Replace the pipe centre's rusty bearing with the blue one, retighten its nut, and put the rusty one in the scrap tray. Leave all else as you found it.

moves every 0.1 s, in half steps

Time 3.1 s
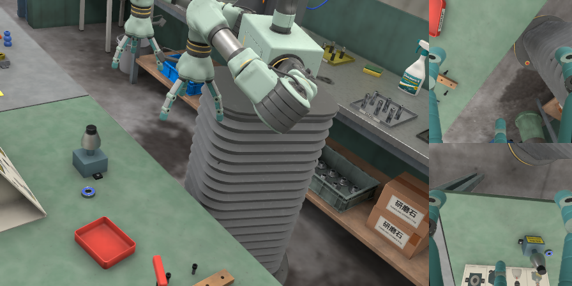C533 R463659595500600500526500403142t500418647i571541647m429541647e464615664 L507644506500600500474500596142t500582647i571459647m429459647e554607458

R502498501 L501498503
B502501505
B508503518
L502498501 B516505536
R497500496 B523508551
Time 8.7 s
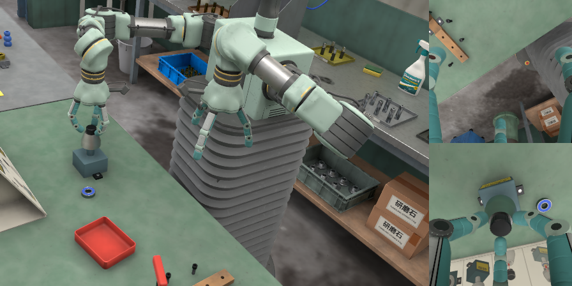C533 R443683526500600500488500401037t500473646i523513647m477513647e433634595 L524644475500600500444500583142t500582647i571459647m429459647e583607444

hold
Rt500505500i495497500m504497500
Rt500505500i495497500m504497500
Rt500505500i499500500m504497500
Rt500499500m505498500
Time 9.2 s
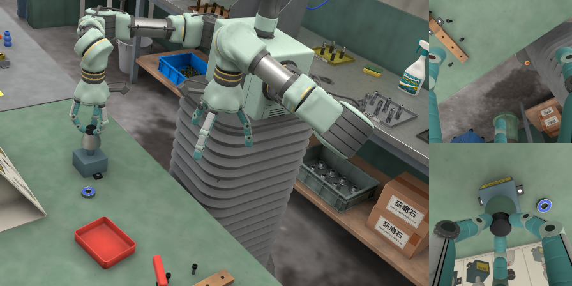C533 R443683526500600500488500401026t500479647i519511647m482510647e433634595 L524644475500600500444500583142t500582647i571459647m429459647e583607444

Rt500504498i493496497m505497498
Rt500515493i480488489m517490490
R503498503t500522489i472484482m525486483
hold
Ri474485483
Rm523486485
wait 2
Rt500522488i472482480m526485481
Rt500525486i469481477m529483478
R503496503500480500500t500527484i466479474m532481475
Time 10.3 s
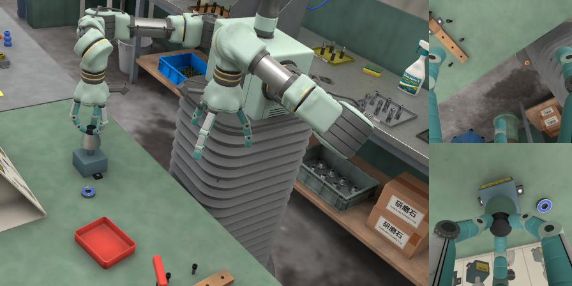C533 R443683526500600500488500401021t500481646i517510646m484509646e433634595 L524644475500600500444500583142t500582647i571459647m429459647e583607444

R503496503500436500500t500523487i471482479m527484481
R501496504500394500500t500520490i475484484m523487485
R500496503500368500500i477482484
R498496504500356500500t500522488i477478482m530490481
R497496503499354499500t500525486i477475479m535490477
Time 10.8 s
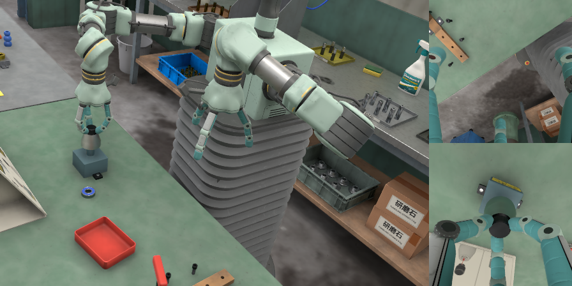C533 R444683526500600501561501421022t500481646i513512646m481506646e433629595 L524644475500600500444500583142t500582647i571459647m429459647e583607444

R497496503499352499500t500527484i474474476m537488474
R499496501499352499500t500525486i475476478m533488478
R500496503499352501500t500527484i470476474m534485475
R501496504499352501500
R501496504499352501500
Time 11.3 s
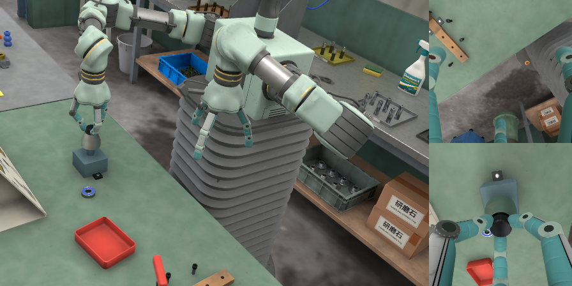C533 R443683526500600500599500512021t500481646i516510647m484509646e434622596 L524644475500600500444500583142t500582647i571459647m429459647e583607444

R501496504500352500500
R500496503500352500500
R498496504499352499500
R498496504499354499500
R498496504497354500500
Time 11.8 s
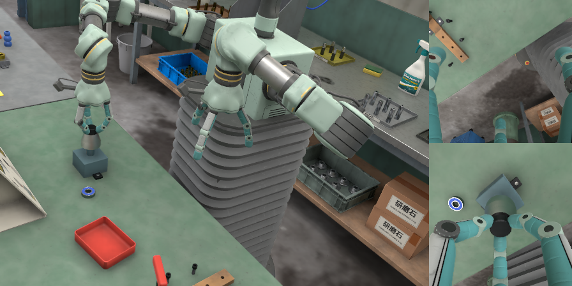C533 R443683526500600500540499592021t500481646i516510646m484509646e435617596 L524644475500600500444500583142t500582647i571459647m429459647e583607444

R500496503499352501500
R500496503499352501500i469475473
R500496503500352500500
R499496501500352500500
R499496501500352500500
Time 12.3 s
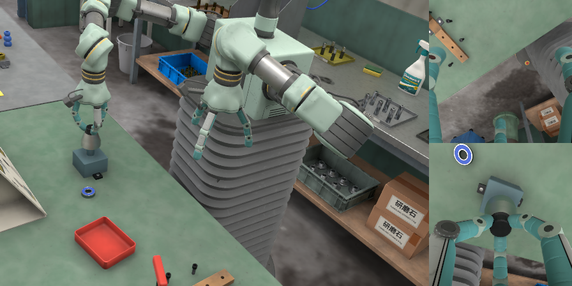C533 R443683526500600500450500587021t500481646i516510647m484509646e436613595 L524644475500600500444500583142t500582647i571459647m429459647e583607444

R499496501499352499500
R499494501499352499500
R499496501499352499500
R500496503500352500500
R501496501500354500500
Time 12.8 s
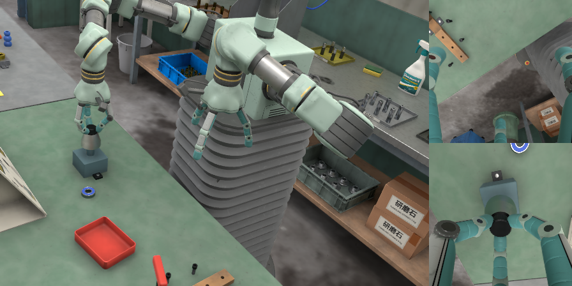C533 R443683526500600500400500491021t500481646i516509647m484508646e437610595 L524644475500600500444500583142t500582647i571459647m429459647e583607444

R501496501500352500500t500516493i481486488m520491489
R501496501500352500500t500502499i498499499m502499499
R501496501500372500500t500499500i501501500m499501500
R501496501500416500500t500498500i502501500m498501500
Rt500497500i503501500m498502500
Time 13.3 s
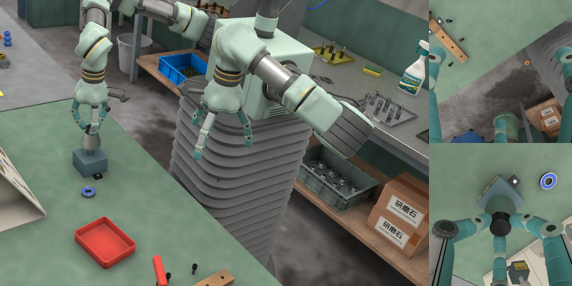C533 R443682526500600500441500419027t500478647i518512647m481509646e438607594 L524644475500600500444500583142t500582647i571459647m429459647e583607444

Rt500493500i507503500m495504500
Rt500493500m494505500
Rt500496500
R501498504500506500500
R501498504500542500500
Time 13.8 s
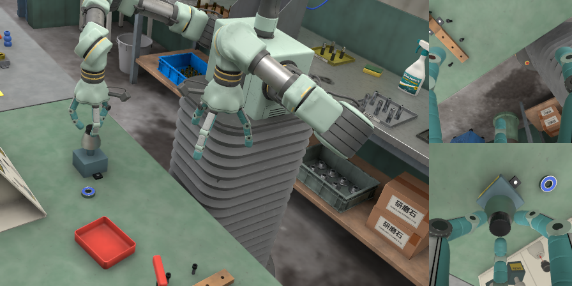C533 R443682526500600501443501418041t500472647i525515647m475514646e438607594 L524644475500600500444500583142t500582647i571459647m429459647e583607444

R501498504500586500500
R500498503500622500500
R500498503499640501500e493522501
R500498503499646501500
R501498504500646500500
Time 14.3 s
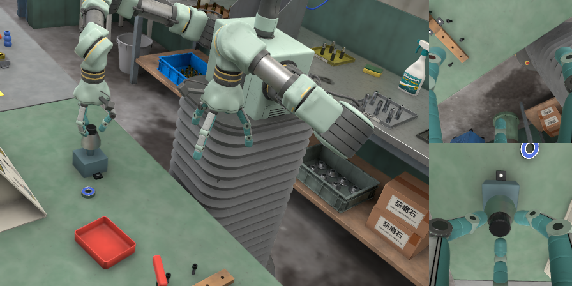C533 R443682526500600500400500490041t500472647i525515647m475514646e437610595 L524644475500600500444500583142t500582647i571459647m429459647e583607444

R501498504500646500500
R501498504500648500500
R501498501500648500500
R500498503500648500500
R500496503500648500500
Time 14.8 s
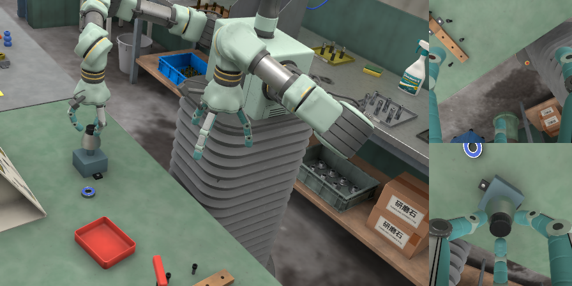C533 R443682526500600500441500581041t500472647i525515647m475514646e436613595 L524644475500600500444500583142t500582647i571459647m429459647e583607444

R500498503500648500500
R503498503500648500500
R503498503500648500500
R501498504500646500500
R501498504500646500500
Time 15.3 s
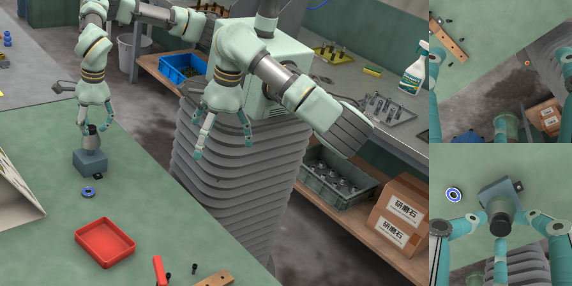C533 R443682526500600500539500592041t500472647i525515647m475514646e435616596 L524644475500600500444500583142t500582647i571459647m429459647e583607444

R500498503500648500500
R501496501501648501500
R501498501500648500500
R501498501500648500500
R501498504500648500500e496534498
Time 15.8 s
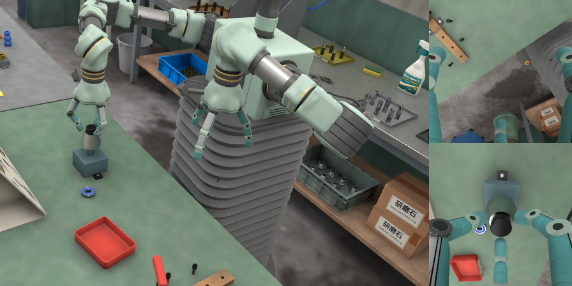C533 R443682526500600500599500512041t500472647i525515647m475514646e434621596 L524644475500600500444500583142t500582647i571459647m429459647e583607444

R501498504500648500500
R500498503500646500500
R500498503500646500500
R500498503500646500500
R501498504500648500500t500503500i496498499m502499500
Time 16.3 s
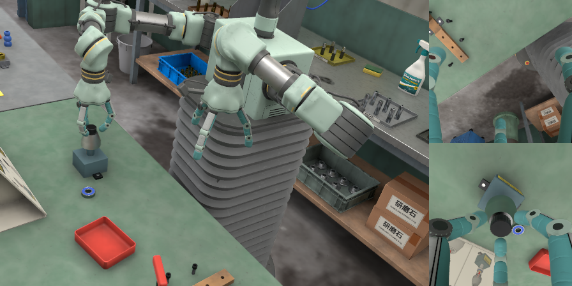C533 R443682526500600500569500428041t500472647i525515647m475514646e433627596 L524644475500600500444500583142t500582647i571459647m429459647e583607444

R501498504500648500500t500505500i495497499m504498500
R503498503500642500500t500505500i495497500
R501498501500606500500t500505500i496497500m504498500
Rt500505500i496497500m504498500
R500496503500526500500t500505500i496497500m504498500
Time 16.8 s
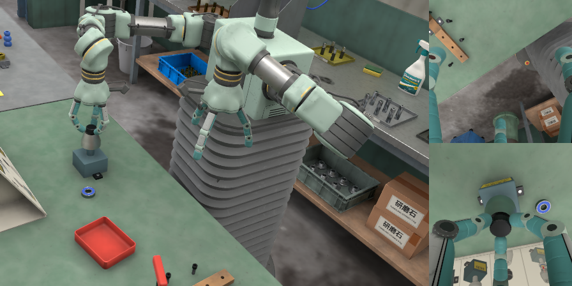C533 R443682526500600500490500401027t500479647i519511647m481512646e433632595 L524644475500600500444500583142t500582647i571459647m429459647e583607444

Rt500501500i496498500m504497500
Rt500499500i500500499m504497500
Rt500502499i498499499m501499500
R500498503500478500500t500513495i485492493m512493494
R501498504500434500500t500520490i475486486m522487486
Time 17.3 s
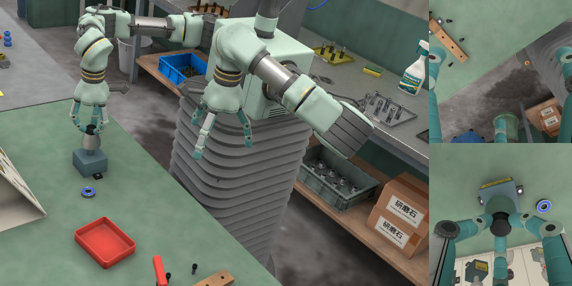C533 R443682526500600500490500401024t500480647i518510647m483510647e433632595 L524644475500600500444500583142t500582647i571459647m429459647e583607444

R500498503500392500500t500518491i478487487m520488487
R500496503500368500500t500516492i480488488m520490488
R500496503500358500500t500515493m519490489
R500496503499354499500t500517492i478487487m521489488
R500496503499352499500t500519491i476486485m523488486
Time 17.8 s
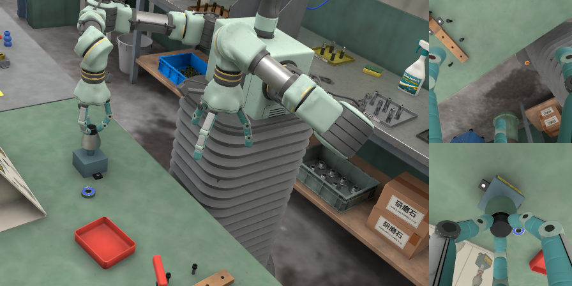C533 R443682526500600500576500435022t500481646i517510646m483509646e434626595 L524644475500600500444500583142t500582647i571459647m429459647e583607444

R500496503500352500500t500521490i474485483m525487484
R500496503499352501500t500520490
R503496503499352501500
R503496503500354500500
R501496504500354500500
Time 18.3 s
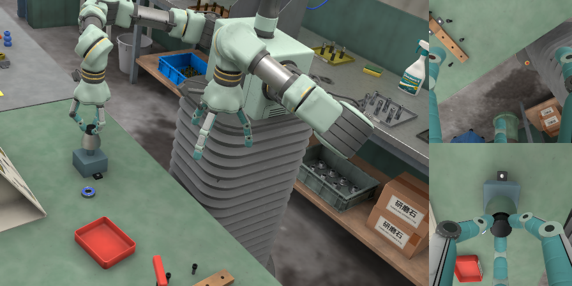C533 R443682526500600500595500532022t500482646i516510646m483509646e434620596 L524644475500600500444500583142t500582647i571459647m429459647e583607444

R501496504500354500500
R501496504499352499500
R501496504499352499500i475484483m525488485
R501496504500352500500
R501496504500352500500
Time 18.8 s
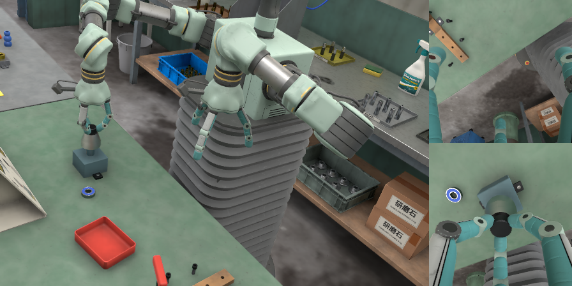C533 R443682526500600500520500598022t500482646i517510646m483510646e435615596 L524644475500600500444500583142t500582647i571459647m429459647e583607444

R500496503500352500500
R500496503500352500500
R498496504499352499500
R498496504499352499500
R498496504500354500500
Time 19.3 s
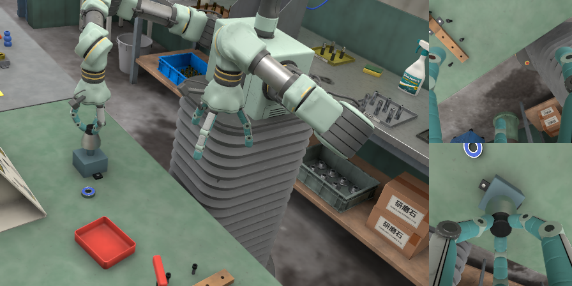C533 R443682526501600500426500567022t500482646i517510646m483510646e436612595 L524644475500600500444500583142t500582647i571459647m429459647e583607444

R498496504499354501500
R500496503499352501500
R500496503500352500500
R499496501500352500500
R499496501500352500500t500511495i485491492m515493493
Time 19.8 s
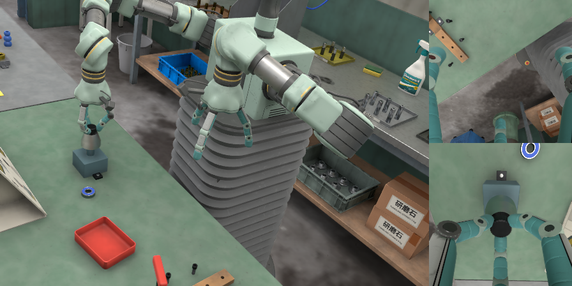C533 R443682526500600500404500471022t500482646i517510646m483510646e437609595 L524644475500600500444500583142t500582647i571459647m429459647e583607444

R499496501500352500500t500501500i498499500m502499500
R499496501500374500500t500499500i501501500m499501500
R500496503500416500500t500498500i502501500m498502500
Rt500497499i503502499m497502499
Rt500494499i506503499m494504499
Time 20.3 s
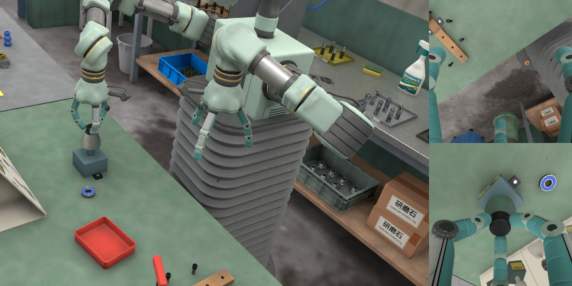C533 R443682526500600500443500417029t500477647i519511646m480511646e438607594 L524644475500600500444500583142t500582647i571459647m429459647e583607444

Rt500492499i506503500m495503500
Rt500495500
R503498503500506500500
R503498503500542500500m499501500
R501498501500586500500
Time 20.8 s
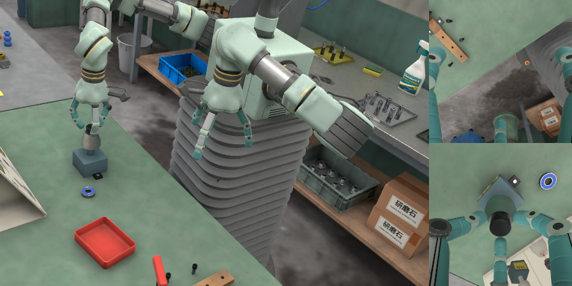C533 R443682526500600501435500424040t500471646i525514647m476514646e438607594 L524644475500600500444500583142t500582647i571459647m429459647e583607444

R500498503500622500500e494518503
R500498503500640500500
R501498504499646501500
R501498504499646501500
R501498504500646500500
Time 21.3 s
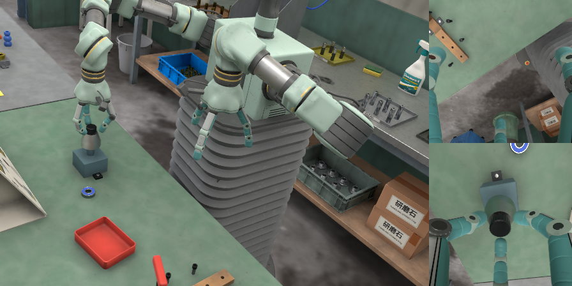C533 R443682526500600500401500511041t500471646i525514647m476514646e437610595 L524644475500600500444500583142t500582647i571459647m429459647e583607444

R500498503500648500500
R500498503500648500500
R500498503500648500500
R501498504500648500500
R501498504500648500500
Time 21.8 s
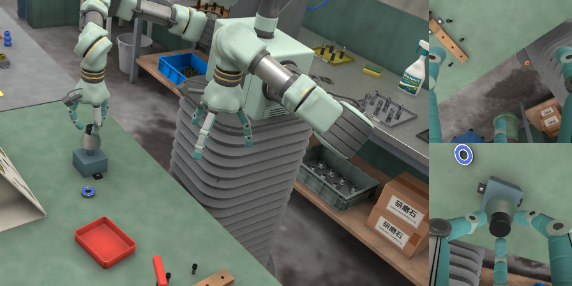C533 R443682526500600500459500591041t500471646i525514647m476514646e436613595 L524644475500600500444500583142t500582647i571459647m429459647e583607444

R503496503499648501500
R501498501500648500500
R501498501500646500500
R500498503500646500500e494530497
R500498503500648500500
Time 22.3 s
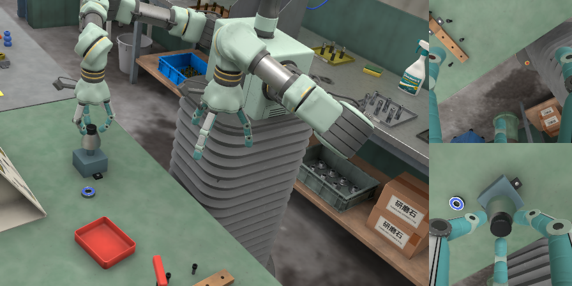C533 R443682526500600500557500582041t500471646i525514647m476514646e435616596 L524644475500600500444500583142t500582647i571459647m429459647e583607444

R501498504500648500500
R501498504500648500500
R501498504500648500500
R501498501500648500500
R500498503500648500500
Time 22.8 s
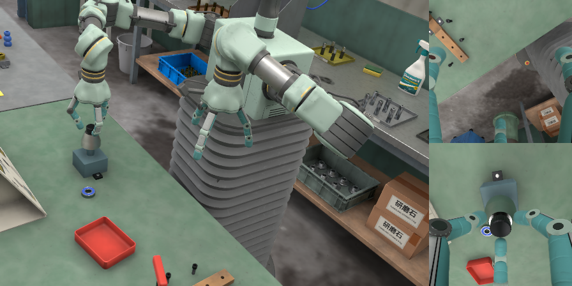C533 R443682526500600500600500492041t500471646i525514647m476514646e434622596 L524644475500600500444500583142t500582647i571459647m429459647e583607444

R500498503500646500500
R500498503500646500500
R501498504501648499500
R503496503500648500500t500503500i497499500m502499500
R503498503500648500500t500505500i496498500m503498500
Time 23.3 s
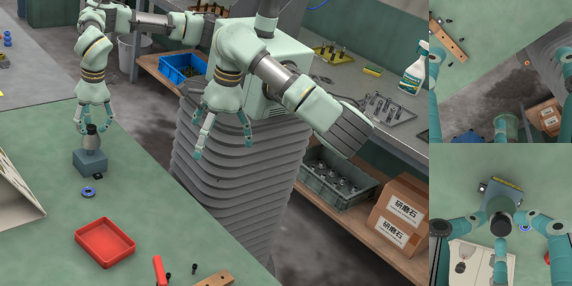C533 R443682526500600500544500410039t500473646i524514647m476514646e433627596 L524644475500600500444500583142t500582647i571459647m429459647e583607444

R501498501500642500500i496498500
R500498503500606500500t500505500i496497500m503498500
Rt500505500i496497500m503498500
R500498503500524500500i496498500m503498500
Rt500505500i495498500m503498500
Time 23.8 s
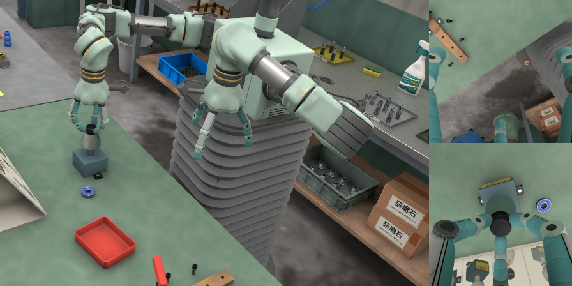C533 R443682526500600500488500401027t500479647i519511647m481511646e433631595 L524644475500600500444500583142t500582647i571459647m429459647e583607444

Rt500499500i499500500m503498501
Rt500499500m504498501
R500498503500478500500i500500499m504498500
R501498504500436500500t500505499i494497498m504498498
R501498504500394500500t500513495i484491492m513492492
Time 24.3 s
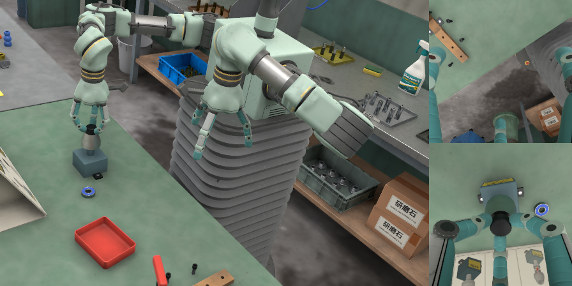C533 R443682526500600500499500400025t500479647i519511647m483509647e433630595 L524644475500600500444500583142t500582647i571459647m429459647e583607444

R503498503500368500500t500519491i476486486m522488486
R501496504500358500500t500516492i480487488m520490488
R500496503499354499500t500514494i482487490m518491490
R500496503499352499500t500514493i481486489m520491489
R501496504499352499500t500516492i479485487m522489487
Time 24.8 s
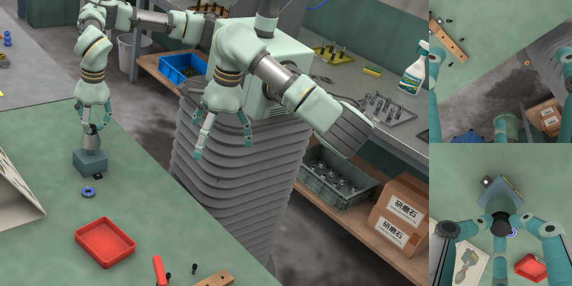C533 R443682526500600500588500452022t500481646i517511647m484509646e434624596 L524644475500600500444500583142t500582647i571459647m429459647e583607444

R501496504499352501500t500518490i476484484m524488485
R501496504499352501500t500519490i475483483m525487484
R501496504499352501500m525488484
R500496503500354500500
R500496503500354500500
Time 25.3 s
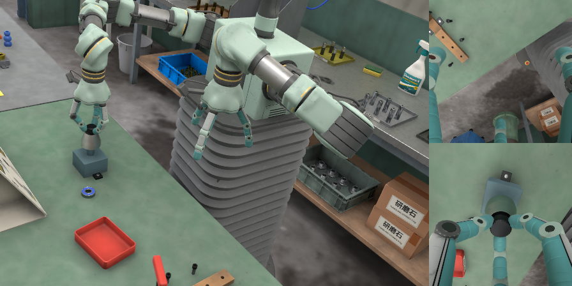C533 R443682526500600500586500551022t500481646i516511646m483508646e434619596 L524644475500600500444500583142t500582647i571459647m429459647e583607444

R500496503500354500500
R500496503500352500500
R500496503500352500500
R498496504499352499500
R498496504499352499500
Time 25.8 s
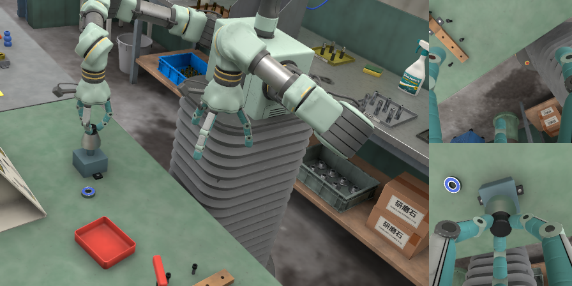C533 R443682526500600501500499600022t500481646i516511646m483508646e436614595 L524644475500600500444500583142t500582647i571459647m429459647e583607444

R498496504497352500500
R500496503499352501500
R500496503499352501500i476482483m526489484
R500496503500352500500
R499496501500352500500
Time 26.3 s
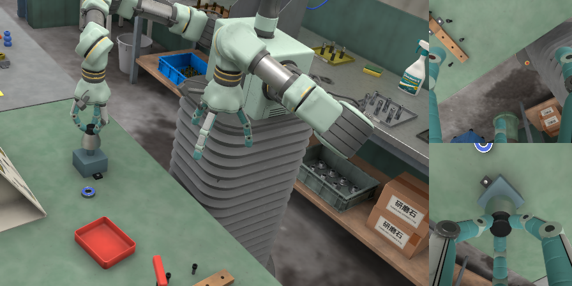C533 R443682526500600500414500550022t500481646i516511646m484509646e437610595 L524644475500600500444500583142t500582647i571459647m429459647e583607444

R499496501500352500500
R499496501500354500500
R499496501500354500500
R501496501499352499500t500511495i486490492m515494493
R501496501499352499500t500501500i498499500m501499500
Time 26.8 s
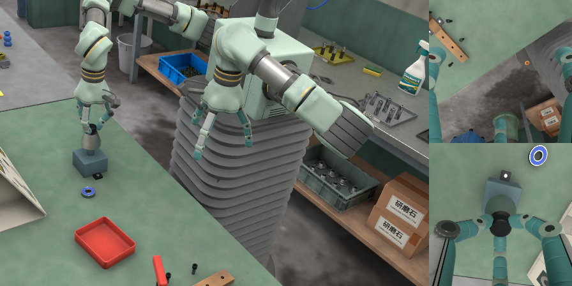C533 R443682526500600500412500452022t500481646i517511646m484509646e437608595 L524644475500600500444500583142t500582647i571459647m429459647e583607444

R501496501500372500500t500499500i501501500m499501500
R501496501500416500500t500498500i502501500m498502500
Rt500497499i503501499m498502499
Rt500493500i506503500m494505500
Rt500493500i506503500m494505500
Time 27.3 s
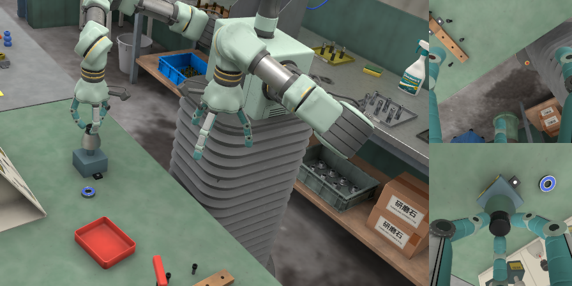C533 R443682526500600500444500417034t500474646i521513647m479512646e438607594 L524644475500600500444500583142t500582647i571459647m429459647e583607444

Rt500496500i505502500
R501498504500504500500 L500496506500498500500t500497500i497502500m503502500
R501498504500542500500 L497498506500486500500t500488500i490506500m510506500
R501498504500586500500 L494500506500470500500t500488500i490506500m510506500
R500498503500622500500 L490502507500458500500t500490500i490505500m510505500
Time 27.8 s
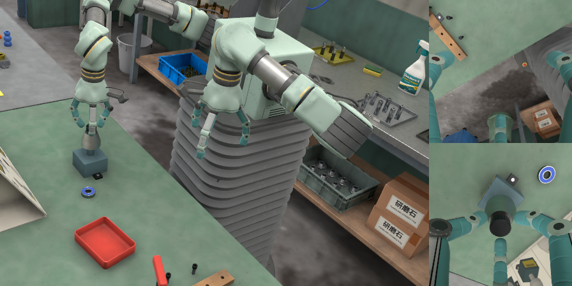C533 R443682526500600500424500435041t500472646i525515646m475514647e438607594 L523644475500600500436500577125t500571647i561465647m439465647e582607444

R500498503500640500500t500499500e494520500 L487504507500452500500t500493500i491505500m509505500
R500498503500646500500 L484506510500450500500t500495500i490506500m510506500
R501498504500648500500 L483508511500448500500t500495500i491506500m509506500
R501498504500648500500 L480508511500448500500t500494500i490506500m509506500
R503498503500646500500 L477512511499448499500t500493500i490506500m510506500
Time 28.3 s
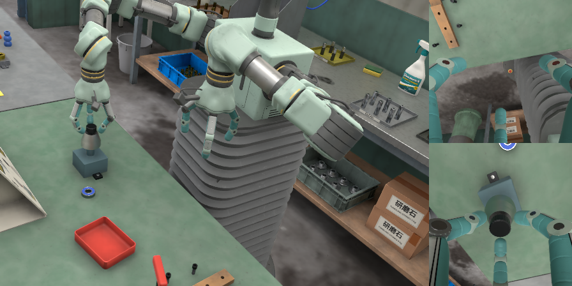C533 R443682526501600500405500531042t500471646i525515646m475515647e437610595 L520646476500600500413500550098t500561647i548473647m452473647e578609444

R500496503500646500500 L474514514500448500500t500492500i490506500m510505500
R500496503500648500500 L471518514500450500500t500492500i490506500m510506500
R500498503500648500500 L471518514499450501500t500491500i496502500m504502500
R501498504501648501500 L471520514499450501500t500491500i495502500m504502500
R503498503501648501500 L471520514499448501500t500492500m503502500
